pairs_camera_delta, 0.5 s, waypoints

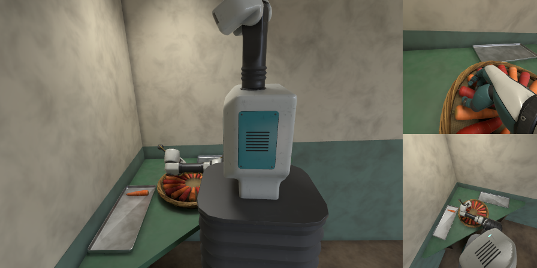R -162 221 1314, -33 75 57, 60 -30 74, 19, tips 15 23 124, 16 71 125, 6 43 73, -10 41 63, -22 40 57. Base. Camera 717, -5 -94 -34

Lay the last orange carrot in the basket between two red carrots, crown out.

position x=-78 y=+4 z=-74 rotation rx=-5.6 ry=-13.8 rz=-14.1 grip=-1 thumb thumb_x=+0 thumb_y=+0 thumb_z=+0 index index_x=+0 index_y=+0 index_z=+0 middle middle_x=+0 middle_y=+0 middle_z=+0 ring ring_x=+0 ring_y=+0 ring_z=+3 little little_x=+0 little_y=-1 little_z=+2 | base forward=+0 left=+0 turn_left=+0.0
